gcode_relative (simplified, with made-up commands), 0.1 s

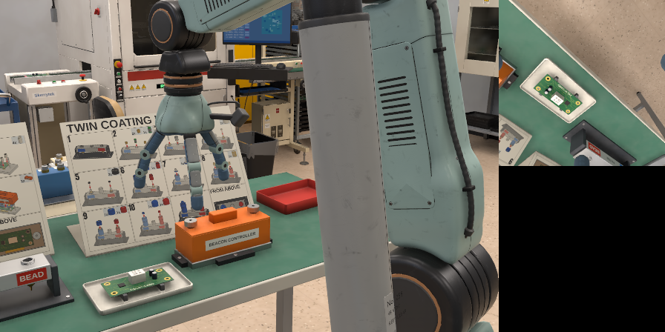R 386 6 1102, 0 0 -100, 0 100 0, 142, tips 0 -82 147, 71 41 147, -71 41 147. Base. Camera -284 566 1394, 66 -70 -29, -73 -69 0

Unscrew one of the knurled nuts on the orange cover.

M100 (base) 8.3 -15.0 0.0
